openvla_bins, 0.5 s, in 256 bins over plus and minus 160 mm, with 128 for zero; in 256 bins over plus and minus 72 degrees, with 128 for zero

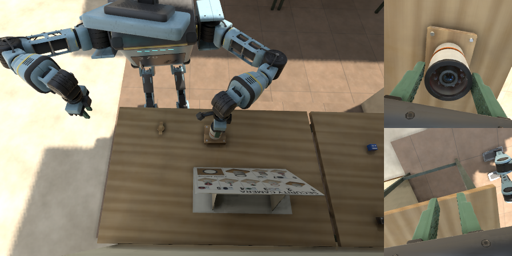R -438 -65 956, -2 41 91, 7 -91 41, 27. L 112 -1 1008, -1 41 91, 9 -91 41, 66. Base. Camera 1016, 2 -41 -91

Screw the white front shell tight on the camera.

128 128 128 128 128 128 62 128 128 128 130 85 33 152 128 128 128
